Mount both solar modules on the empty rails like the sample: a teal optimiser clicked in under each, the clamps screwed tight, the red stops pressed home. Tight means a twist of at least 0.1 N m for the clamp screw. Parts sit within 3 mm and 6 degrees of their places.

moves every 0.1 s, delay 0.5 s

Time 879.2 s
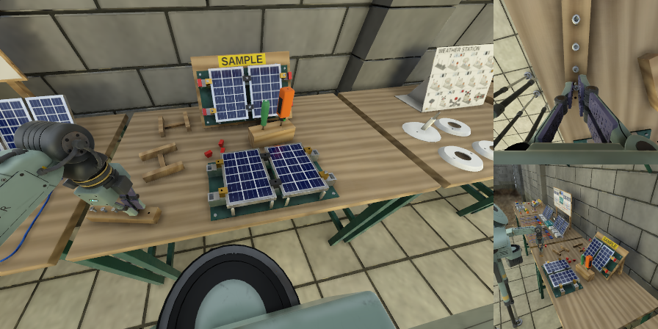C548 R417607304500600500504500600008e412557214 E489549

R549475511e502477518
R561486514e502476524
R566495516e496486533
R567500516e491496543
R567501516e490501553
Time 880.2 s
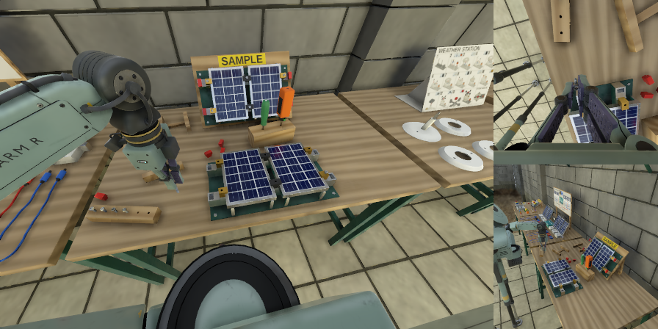C548 R453585312499600500504500600008e412540230 E489549

R508504502e497512514
Re498508506
hold
hold
hold
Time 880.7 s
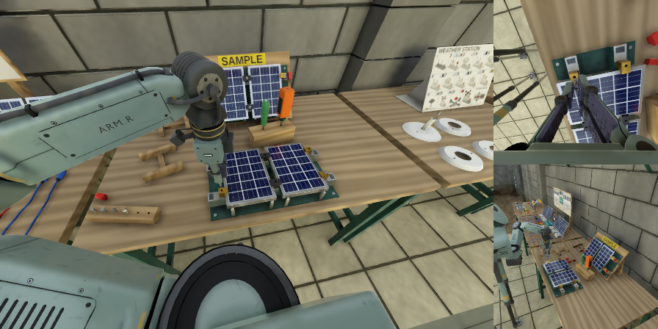C548 R480588317499600500504500600008e412539258 E489549

hold
R496502498
R493503496499500500500
R495504496
R498504498
R500504500
R500504501
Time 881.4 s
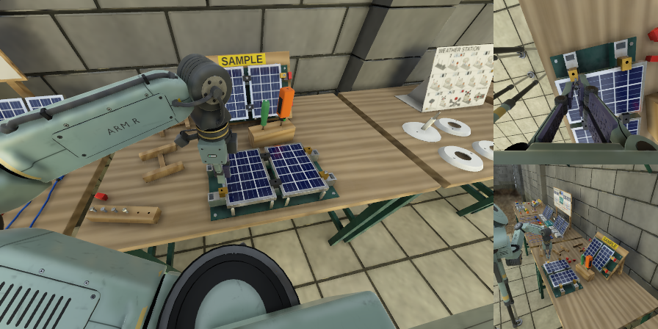C548 R481589318500600500504500600008e411542261 E489549

R500506500
R500507500
hold
R500501500
hold
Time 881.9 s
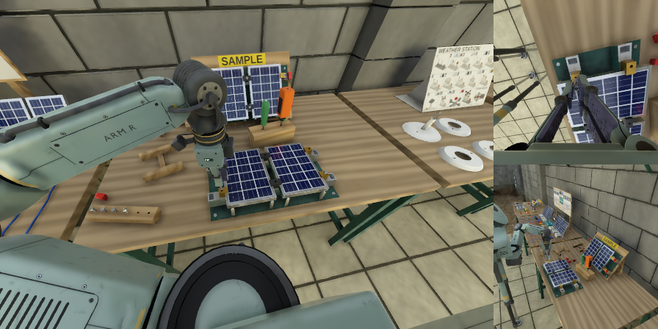C548 R479591316500600499504501600008e410544260 E489549

hold
R500507500
R500514500e499504500
R500515500e499503499
R500513500
R500510500
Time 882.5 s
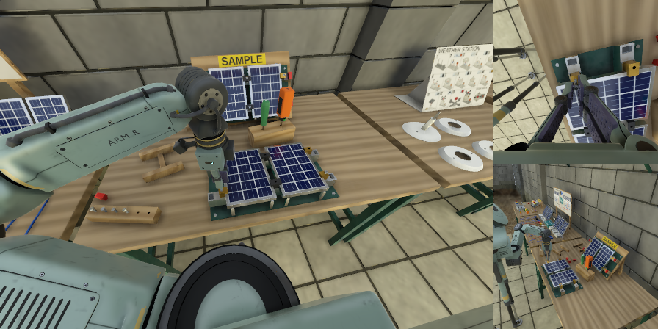C548 R479593316500600499504501600008e410545260 E489549

R500508500
hold
hold
R500500501501500499512
hold
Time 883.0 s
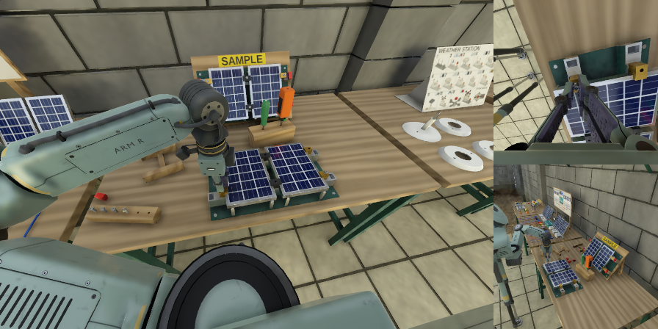C548 R479599316500600499504501600008e409547260 E489549

hold
hold
hold
hold
hold
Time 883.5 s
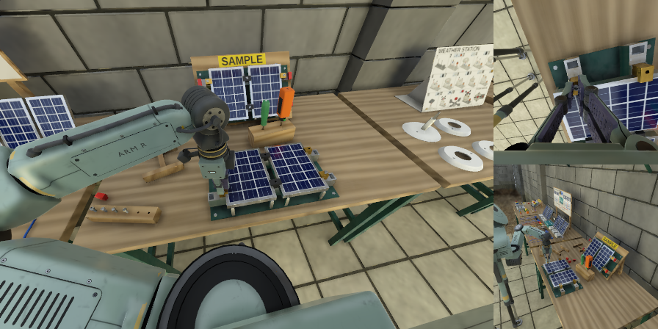C548 R479601316500600499504501600009e409548260 E489549

R497491499
R490483498
R472485495e496505474
R455491492e493514460
R444496490e495514450
R440498488e501506446
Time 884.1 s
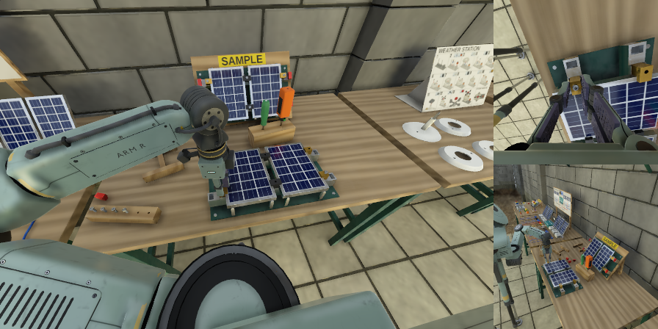C548 R479600316500600499504501600020e409548260 E489549

R440500488e508494447
R438500488e510494453
R440500488e507504465
R440501489e509498470
R440503489e509496475
